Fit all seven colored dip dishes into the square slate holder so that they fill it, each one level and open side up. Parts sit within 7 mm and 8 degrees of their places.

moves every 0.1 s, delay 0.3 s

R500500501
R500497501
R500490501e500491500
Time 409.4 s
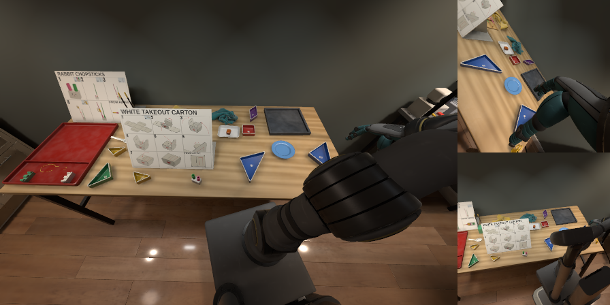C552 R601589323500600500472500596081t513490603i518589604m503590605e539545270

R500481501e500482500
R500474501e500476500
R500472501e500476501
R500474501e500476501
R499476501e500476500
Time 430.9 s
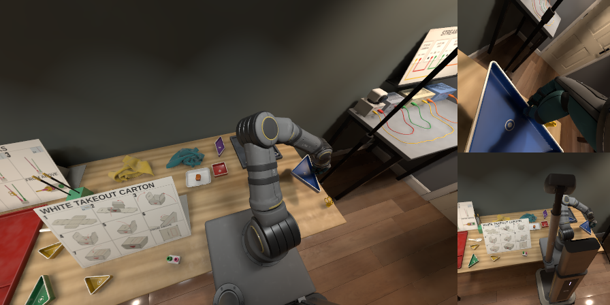C552 R603658344486599498598514510000t514532604i517543604m503542605e519569321

hold
R501500500
hold
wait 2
R494498512500498500500
R487497525500496501500
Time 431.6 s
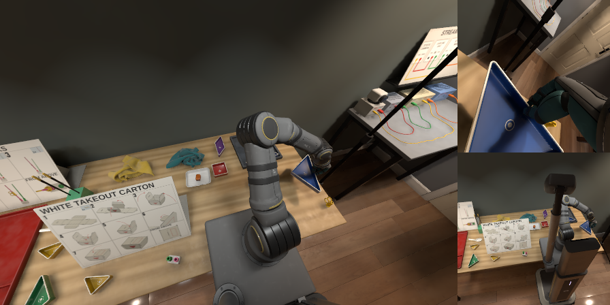C552 R604659344486599498598514510000t514532604i517543604m503542605e519569321

R479498540500494501500
R475499548500493502500
R473499553500492502500
R472499553501492502500
R472499553501492501500e489519508
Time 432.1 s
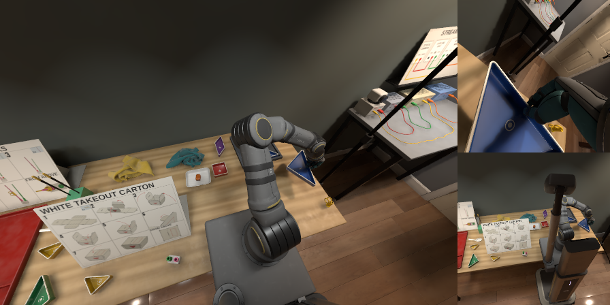C552 R597658357485599497597515517000t514532604i517543604m503542605e515573323

R473499553501492501500
R472499554500492502500
R472499554500492502500
R473499553500492502500
R474500553501492502500
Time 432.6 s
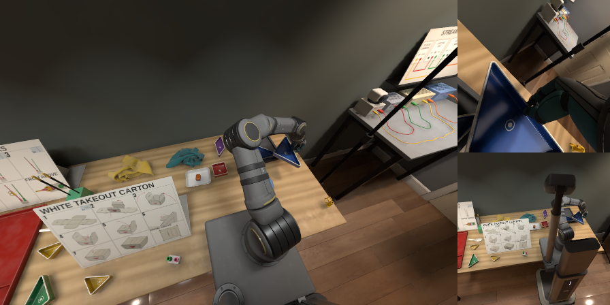C552 R584658382484599495594517529000t514532604i517543604m503542605e511581327

R474507551501492502500
R476514548501493501500
R482523536500495501500
R490526522500497501500
R496519509
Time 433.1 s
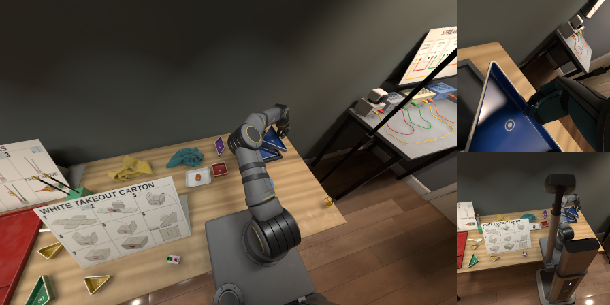C552 R571661406483598492589519541000t514532604i517543604m503542605e515592332

R499508503
hold
hold
hold
hold
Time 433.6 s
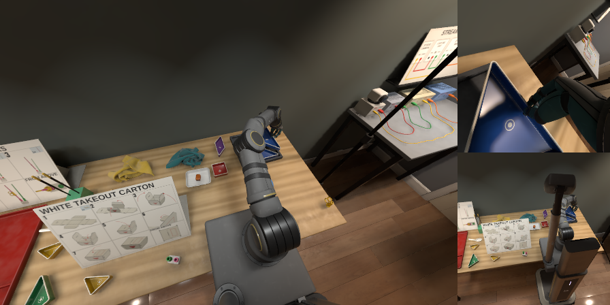C552 R568668412482598491588520543000t514532604i517543604m503542605e518599335

R501498500
hold
R501498499
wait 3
R500505499501500500500
R500512498501499499500e493509500
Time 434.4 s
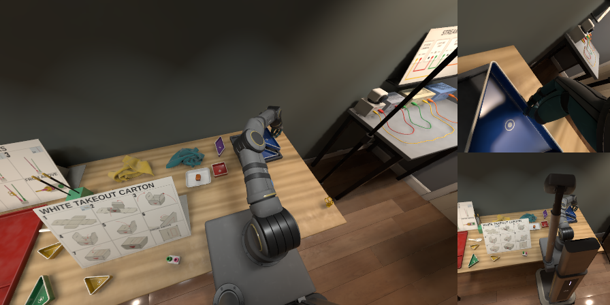C552 R568668412482598492588520543000t514532604i517543604m503542605e518598335

R500518498e495512501
R500519499e498512501
R500516500e502507501
R500512500
R500508499
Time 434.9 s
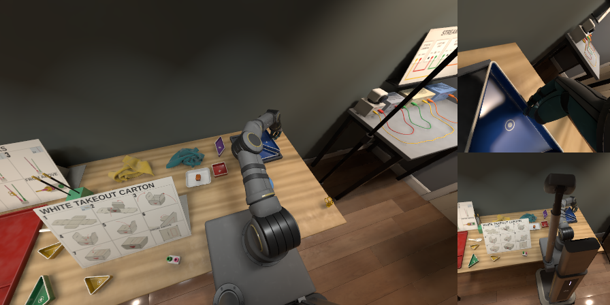C552 R568674411483598492588518544000t514532604i517543604m503542605e517602335

R500505500
R500502500
hold
hold
hold
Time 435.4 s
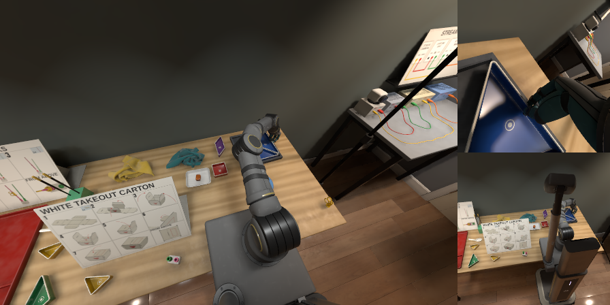C552 R568679411483598492588518544000t514532604i517543604m503542605e517604335

R501500500t502516493i500491495m500495497
Rt500501500i500499500m500499500
Rt500499500i500501500m500501500
R500499500t500499500i499502500m500502500
R500498500t500499499i500503500m500503500
R500496500t500499499i500503500m500504500
R500488499t499492500i500511501m500512501
R499479499t499487500i500515501m500516500
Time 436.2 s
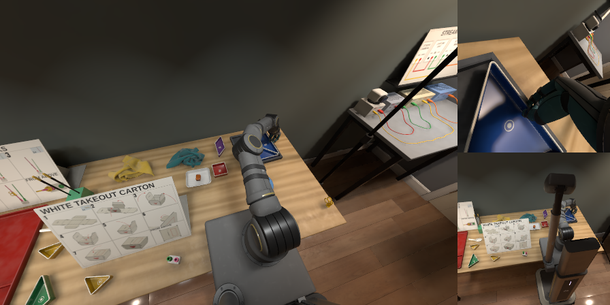C552 R568679411483598492588519544003t514529604i517545604m503543605e517604335

R492470494500501499500t499490501
R482465488m500508500
R468471478501503499500
R456481471501503498500
R448491466500504498500e448485468
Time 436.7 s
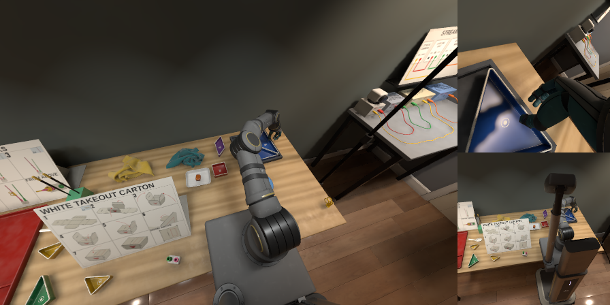C552 R565668409484598493588518544030t513517604i517560605m503560605e513597333

R446497464500504498500e449491464
R446500464500504498500
R446500464500504498500
R446500464500504497500
R446500464500505497500
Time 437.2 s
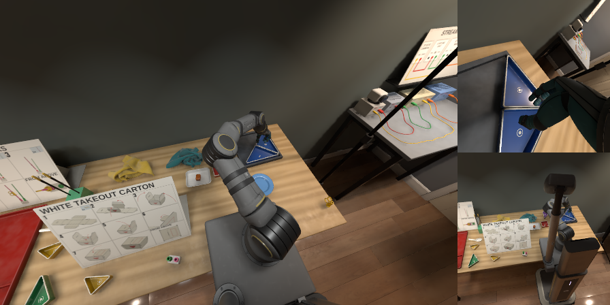C552 R542663394486599496591514539031t513517605i517561605m503561605e490589318

R446500464500505497500
R446501464499504498500e473508453
R446502464499504498500
R448504465500504498500
R455509471500504498500
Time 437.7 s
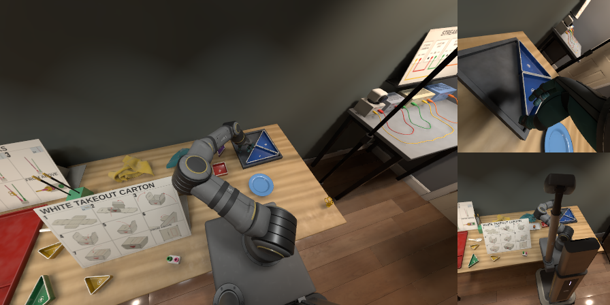C552 R517663377490599498594510533031t513517605i517561605m503561605e474589296

R466513478
R481511488
R493505495
hold
hold
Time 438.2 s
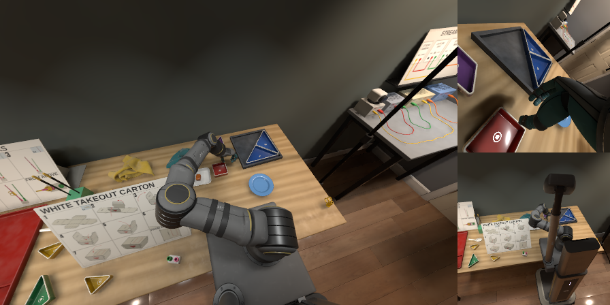C552 R498667365493600498596508528031t513517605i517561605m503561605e469594282

hold
hold
R501500501
R501501501
hold
R501500501
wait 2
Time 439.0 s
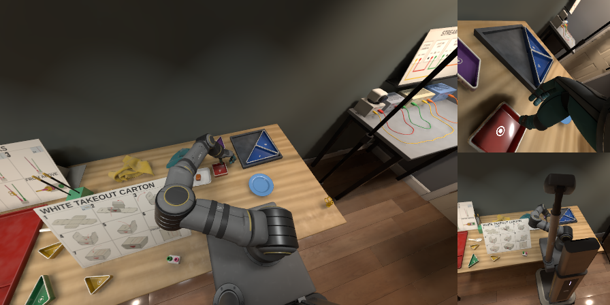C552 R497668365492600498596508528031t513517605i517561605m503561605e469594282

R501512500500501500500t500506500i500496500m500495500
R501524499
R501529499t500506500i500496500m500495500
R501526499500500500500t500505500i500496500m500495500e497516502
R501521500t500505500i500496500m500495500
R501516500t500505500i500495500m500495500
R501508501t500505500i500495500m500495500
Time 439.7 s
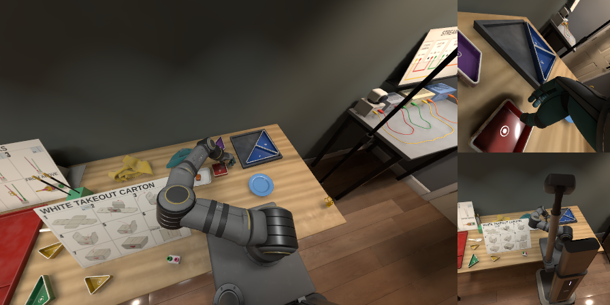C552 R498676364493600498596508527021t513523605i517557605m503556605e468598283

R501503500t500505500i500495500m500495500
Rt499505500i500495500m500495500
Rt499505500i500495500m500495500
Rt500500499i500495500m500495500
Ri500495500m500497500
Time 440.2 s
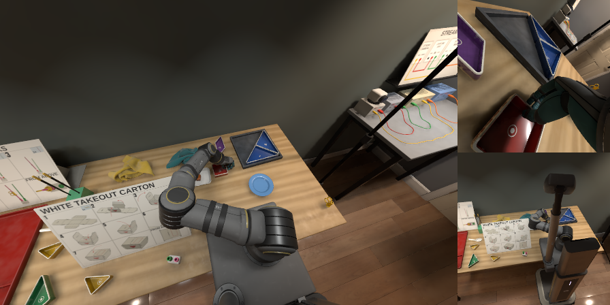C552 R498681364493600498596507527007t513530605i517550605m503548605e467601284

Rt501509497i500496498m501497498
Rt502523492i499490495m501495497
Rt504533483i499483490m501491494
Rt504534481i499480489m501489494
Rm501488493
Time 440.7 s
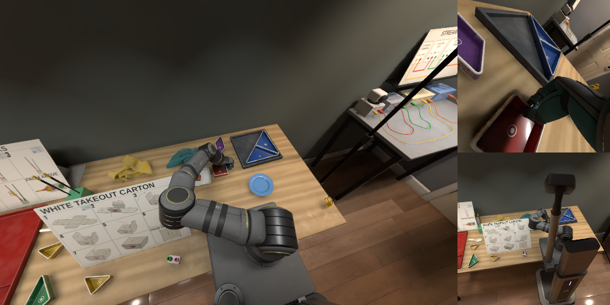C552 R498681364493600498596508527000t513531604i517544605m503544605e467601284

Rt504531482
hold
Rt505531482
hold
hold
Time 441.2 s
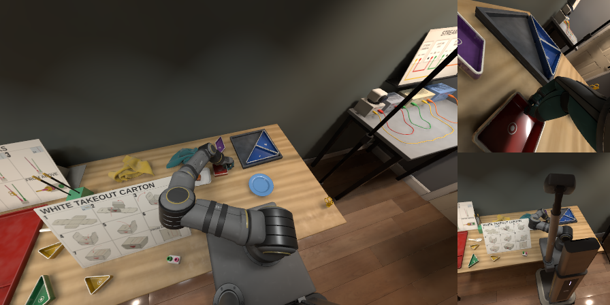C552 R498681364493600498596507527000t513534604i517545605m501544605e467601284

hold
Rt504531482
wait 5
R501493501
R501484501
R501470500
R501458500
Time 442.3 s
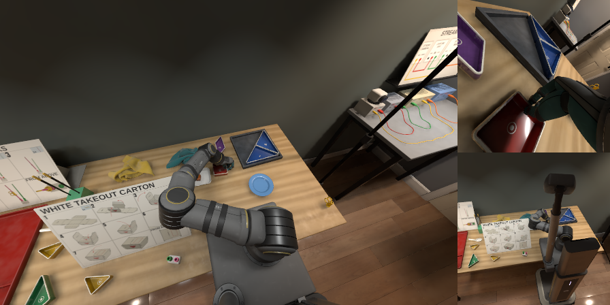C552 R498681364493600498596507527000t513534604i517545605m501544605e467601284

R500452500
R501454501
R501470501
R501486501
hold
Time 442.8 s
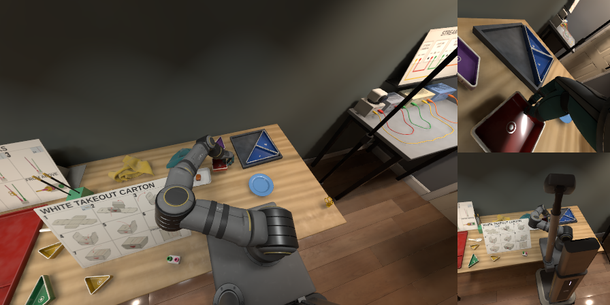C552 R498665364493600498596508527000t513534604i517545605m501543604e469592280

hold
R501500500
hold
hold
R501500500
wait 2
R508498511500495500500
R517496523500490500500e504497517
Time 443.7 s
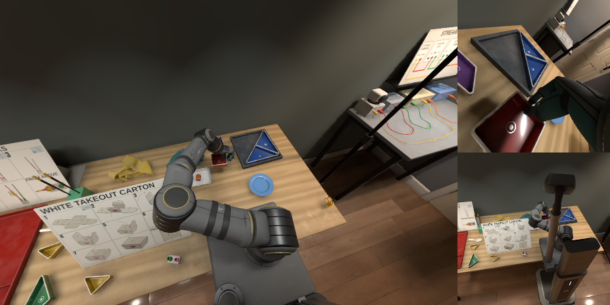C552 R498659364493600498596507527000t513534604i517545605m501543604e469590280

R526496536500485501500e508494527
R532498543501481501500
R534499547501479501500
R535499548501478502500
R535499548501478502500
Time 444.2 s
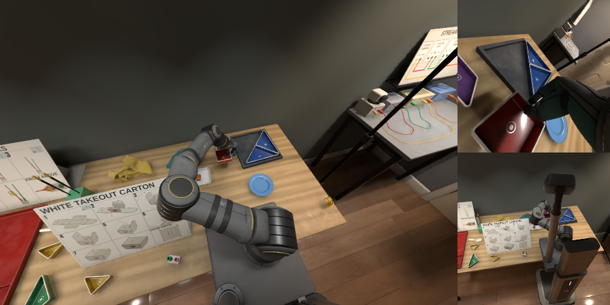C552 R506658375493600497590508543000t513534604i517545605m501543604e472588289

R536499549502478502500
R536499549502478501500
R536499549501478501500
R535499548501478502500
R535500548501478502500e551504539
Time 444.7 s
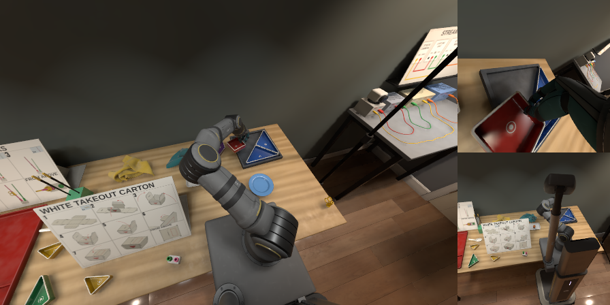C552 R522658398492600495569509572000t514534604i517545605m501543604e487582310

R535506548501478502500e552515538
R533515545501480502500
R525524534501485502500
R515528520501490502500
R506521509
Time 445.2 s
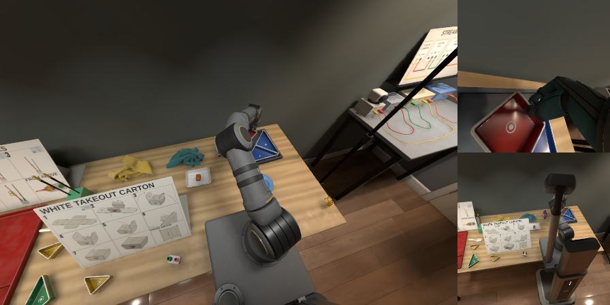C552 R538661420493599492540510591000t514534604i517545605m501543604e510586329

hold
R500501501501500500500
hold
hold
R499501499500499501500
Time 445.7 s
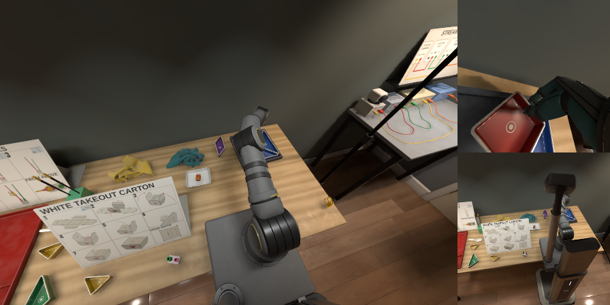C552 R542669426493599492532510594000t514534604i517545605m501543604e518593333

R498504498
R498506499499499501500
R499508499
R500512500
R501515500
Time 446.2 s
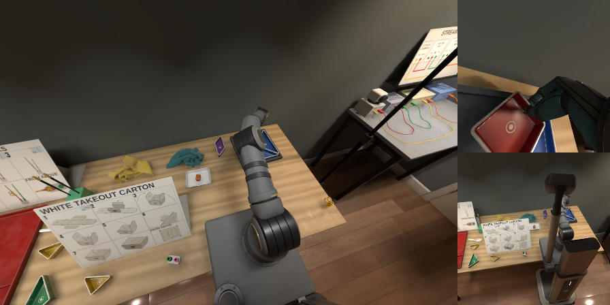C552 R541671425492599492530510595000t514534604i517545605m501543604e518593333

R501515500
R501514500
R500510500
R500507500
R500504499
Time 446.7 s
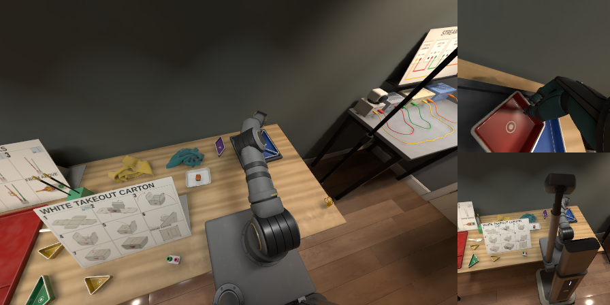C552 R541677425492599491530511595000t514534604i517545605m501543604e519597335

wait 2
R500500500
hold
R500501500t502517493i500489495m502495497
Rt500501500i500499500m500499500
Rt500499500i500501500m500501500
Rt500499500i499502500m499502500
R500500500t500499499i500502499m499502499
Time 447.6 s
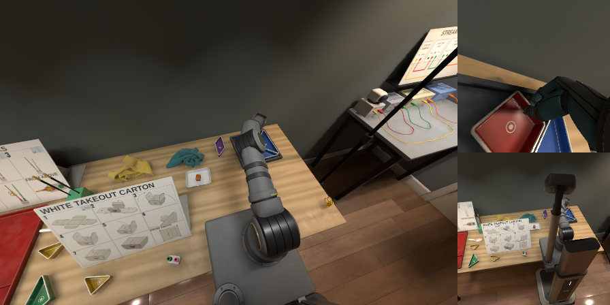C552 R541679425492599492530511595000t514533605i518545605m502544604e519598335

R500499500t500498500i500503500m499503500
R500493500t500491499i500509500m500509500
R501483500t499487500i500514500m501514501
R499472497t499488500i500511500m501513501
R496462493500498500500m502508501
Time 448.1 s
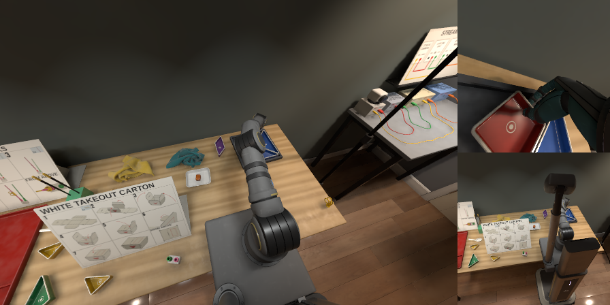C552 R541679425492599491530511595007t514529605i517550605m500548604e519598335

R490456484501496500500
R484454472501493500500m502501500
R477458462501490499500i501500500
R473463455500488499500e487448461
R471466452500488499500
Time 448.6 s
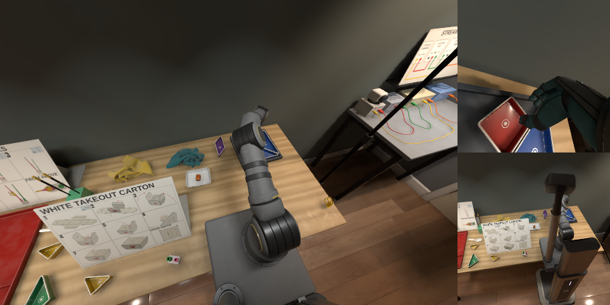C552 R538662420492599493526509596031t513518604i517561605m503561605e515582328

R472467451500488499500
R472467451500489499500
R470467453500489499500
R468467455500489499500
R465467457500489499500
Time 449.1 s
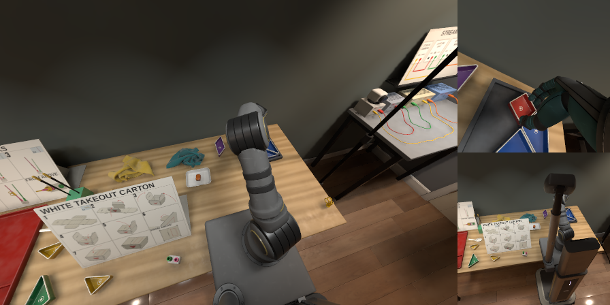C552 R525645398495600494508507599031t513517605i518561605m504561605e512559308

R467470461500491500500
R471474467500492500500
R480482477500494500500
R489491489
R497497497
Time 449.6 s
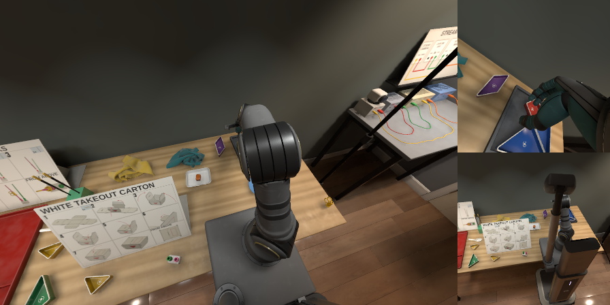C552 R510630379497600495492505600031t513517605i518561605m504561605e519547285

hold
hold
hold
B497504500
B490510500
B482518499
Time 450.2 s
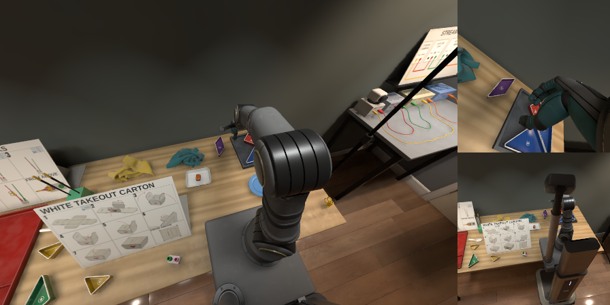C552 R507628375497600495489505599031t513517605i518561605m504561605e523546282

B476526499
B470532500
B465537500
B460542499
B456546499
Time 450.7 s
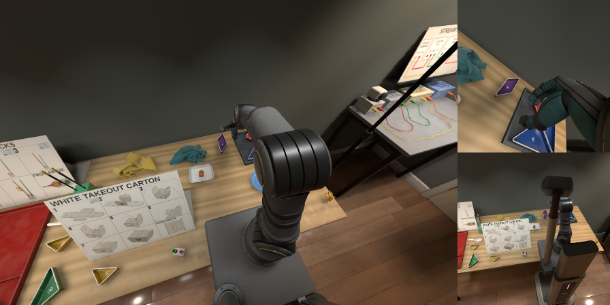C552 R507628375497600495489505599031t513517605i518561605m504561605e521546279

B454548499
B453550499
B453550499
B454548499
B457546499
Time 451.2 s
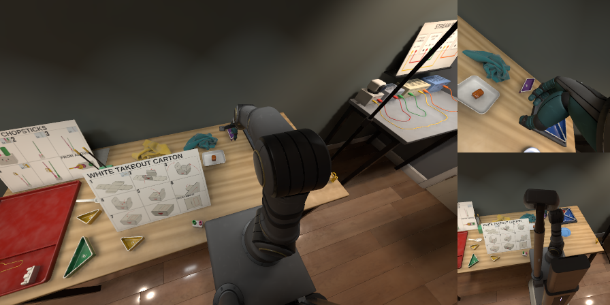C552 R507628375497600495489505599031t513517605i518561605m504561605e521546279

B460542500
B464538500
B469532499
B476526499
B483518500
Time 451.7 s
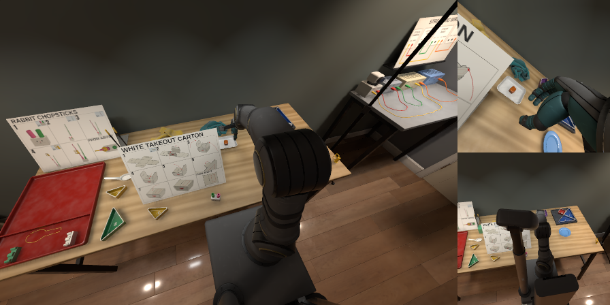C552 R507628376498600495489505599031t513517605i518561605m504561605e522546280

B490511500
hold
hold
hold
hold
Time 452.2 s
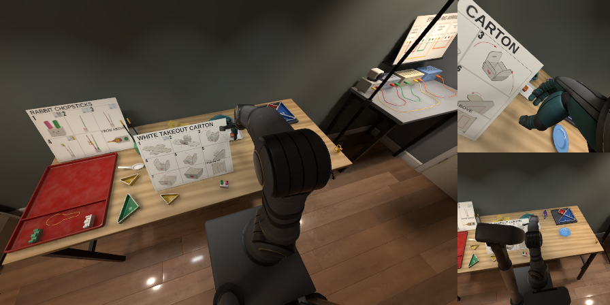C552 R507628376498600495489505599031t513517605i518561605m504561605e523546283

hold
R488505492
R475510484500501500500
R462515474
R455518469501502499500
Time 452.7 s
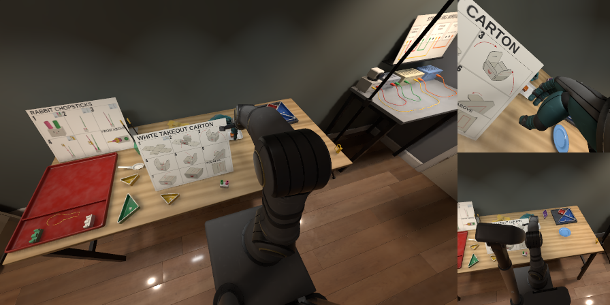C552 R507628375498600495489505599031t513517605i518561605m504561605e523546282

R450520467e479502486
R449520467501502500500e465505481
R449520467
R449520468501501500500
R449521469
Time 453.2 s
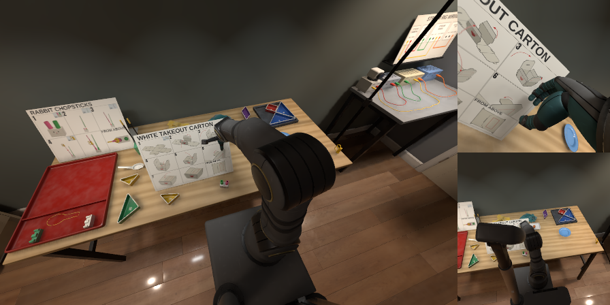C552 R487636362499600496491504600031t513517605i518561605m504561605e516547276

R448521469501501500500
R449522470
R449523470501500500500
R450524471
R450525470501500500500
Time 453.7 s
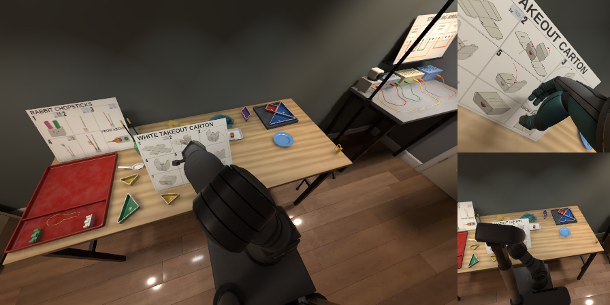C552 R463646347499600498493502600031t513517605i518561605m504561605e498554265

R451527471
R453529471501500500500
R461529476
R471527482500500500500
R484518490
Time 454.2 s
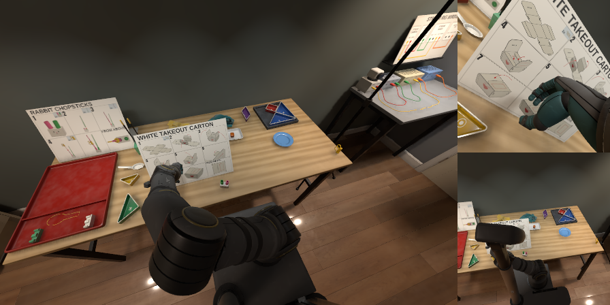C552 R439658333500600499493501600031t513517605i518561605m504561605e483569256

hold
hold
hold
hold
hold
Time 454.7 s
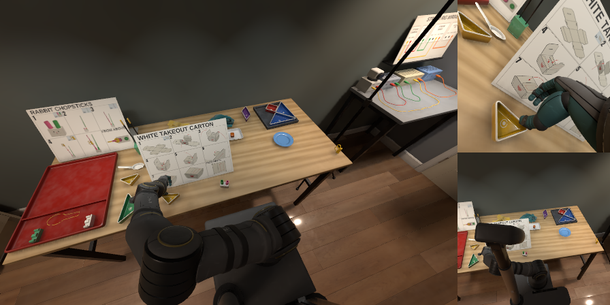C552 R429667326500600500494500600031t513517605i518561605m504561605e479576254

R500499502
R500498502
hold
hold
hold
R500512499t500503500i500498500m500497500
